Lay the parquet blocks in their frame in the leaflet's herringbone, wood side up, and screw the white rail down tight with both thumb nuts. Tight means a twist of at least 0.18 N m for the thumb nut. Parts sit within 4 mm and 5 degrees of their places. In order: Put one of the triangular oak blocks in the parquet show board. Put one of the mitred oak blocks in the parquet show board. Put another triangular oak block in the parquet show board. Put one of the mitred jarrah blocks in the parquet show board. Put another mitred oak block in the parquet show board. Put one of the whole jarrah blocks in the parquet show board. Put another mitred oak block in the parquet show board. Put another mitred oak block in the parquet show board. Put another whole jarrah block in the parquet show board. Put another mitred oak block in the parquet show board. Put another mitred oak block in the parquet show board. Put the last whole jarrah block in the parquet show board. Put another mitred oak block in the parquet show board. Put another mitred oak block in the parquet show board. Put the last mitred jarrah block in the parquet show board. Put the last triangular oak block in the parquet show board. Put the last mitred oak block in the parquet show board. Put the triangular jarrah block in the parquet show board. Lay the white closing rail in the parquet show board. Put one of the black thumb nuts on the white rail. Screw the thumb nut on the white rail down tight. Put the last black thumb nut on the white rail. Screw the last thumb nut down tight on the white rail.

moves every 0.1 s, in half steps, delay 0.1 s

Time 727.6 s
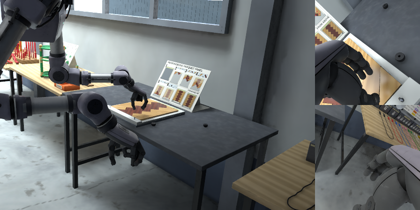C519 R483624459500600500598500521056t515511624i524582625m505582625r489540566l473538559e381572433 L492639636499600500408499462033t515476624i523429625m505428625r489460565l473462559e394587597

L591514456500528498500t500503501i500498501m500499501r500500501l500500501
L564512467500520498500
L542510478500514498500t500502500
L519506491
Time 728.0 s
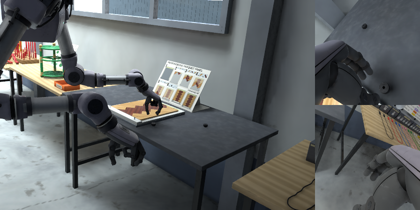C519 R483624459500600500598500521056t515511624i524582625m505582625r489540566l473538559e381572433 L507641629500600500403500478037t515479625i523427626m505428626r489460566l473463560e409586593

hold
L500500500500500500500
hold
L500504500
L498524500
